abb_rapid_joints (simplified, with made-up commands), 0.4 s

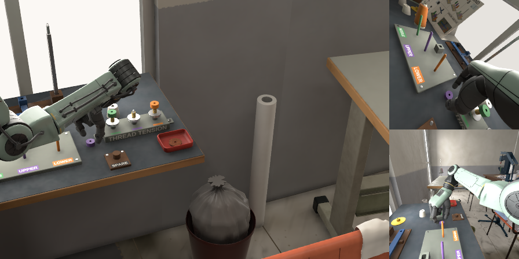R joints 41 14 87 38 -106 -94, 480 -198 819, 0 0 -100, 48 88 0, 21, tips 19 28 149, 20 84 150, 8 52 89, -13 49 79. Torso joints 692. Camera -969 -651 1916, 81 9 -58, 12 -99 1
MoveAbsJ [41.3,14.1,86.7,37.6,-106.4,-93.8], v10, fine, tool0;
g_MoveTo 20.7;
Set_thumb [19.0,28.2,149.0];
Set_index [19.9,83.8,150.0];
Set_middle [8.2,52.1,89.3];
Set_ring [-13.5,48.6,79.4];
Set_torso [692.3];

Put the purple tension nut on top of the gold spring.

MoveAbsJ [41.2,14.0,83.9,37.1,-104.1,-95.8], v50, fine, tool0;
g_MoveTo 21.1;
Set_thumb [19.2,27.7,149.0];
Set_index [19.8,83.9,150.7];
Set_middle [8.1,52.2,89.6];
Set_ring [-13.5,48.6,79.5];
